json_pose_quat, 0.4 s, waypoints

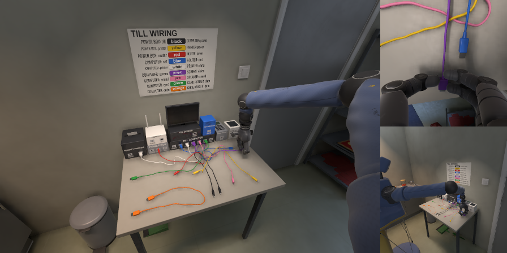R 779 -594 820, -3 -12 -99, 96 -28 0, 10, tips 0 -19 158, 15 8 161, -15 17 160. Base. Head -17 32. Camera 143 -35 1500, 81 -24 -54, -29 -96 0
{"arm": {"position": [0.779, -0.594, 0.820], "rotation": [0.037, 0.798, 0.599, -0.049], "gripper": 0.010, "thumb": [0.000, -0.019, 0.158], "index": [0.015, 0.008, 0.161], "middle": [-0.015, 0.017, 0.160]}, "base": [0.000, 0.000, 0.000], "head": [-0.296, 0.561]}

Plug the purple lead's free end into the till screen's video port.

{"arm": {"position": [0.790, -0.542, 0.878], "rotation": [0.054, 0.703, 0.707, -0.058], "gripper": 0.000, "thumb": [0.000, -0.005, 0.151], "index": [0.015, -0.005, 0.153], "middle": [-0.015, 0.006, 0.154]}}
